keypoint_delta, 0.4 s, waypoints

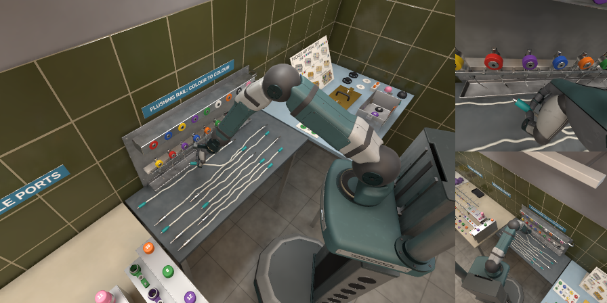R -128 885 687, -32 86 -39, -24 33 91, 0, tips 18 37 106, 19 54 108, 7 44 63. Base. Camera 983, 1 75 66, 100 -1 0

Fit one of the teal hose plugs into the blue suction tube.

R532481526477488494488493493t500512493i502487492m500500500 B500500500
